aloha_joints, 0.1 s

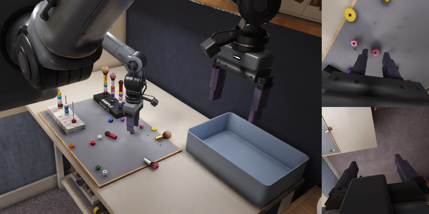R joints 2 132 6 126 -68 38 135, 344 -409 485, 0 0 -100, 0 -100 0, 94. L joints 74 24 -113 72 -58 -6 -100, 507 179 48, 0 0 -100, -87 -50 0, 38. Torso joints 687. Base. Camera -151 -746 792, 57 66 -49, 78 -62 7
[1.286, 0.412, -1.968, 1.258, -1.010, -0.102, -1.749, 0.40, 0.043, 2.301, 0.104, 2.196, -1.191, 0.656, 2.350, 1.00, 0.687, 0.000, 0.000, 0.000]

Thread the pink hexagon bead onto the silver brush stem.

[1.252, 0.385, -1.979, 1.200, -0.978, -0.099, -1.773, 0.40, 0.043, 2.301, 0.104, 2.196, -1.191, 0.656, 2.351, 1.00, 0.687, 0.000, 0.000, 0.000]
